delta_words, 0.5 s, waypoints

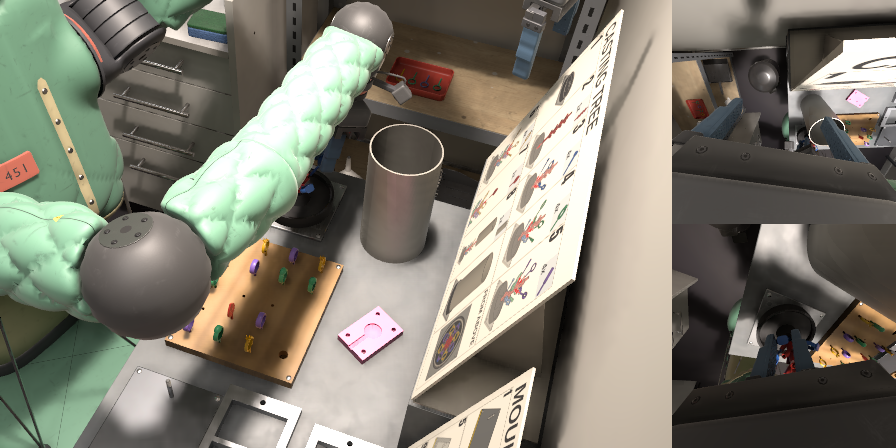R 20 815 829, -21 96 -19, 32 -11 -94, 22. L 295 578 808, 0 100 0, -58 0 -81, 110. Camera 899, 3 76 65, 100 -5 0

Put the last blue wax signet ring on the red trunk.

R left 2 near 2 tipaway 0 close 1 L left 1 up 1 tipaway 0
